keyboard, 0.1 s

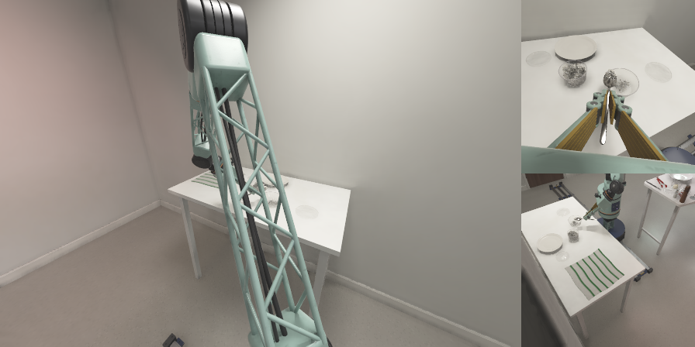R -47 465 856, 59 71 39, 54 2 -84, 6. Base. Camera 1474, 0 39 92, 100 0 0

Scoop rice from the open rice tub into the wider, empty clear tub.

> d6 r1 s7 k1 j2 x6
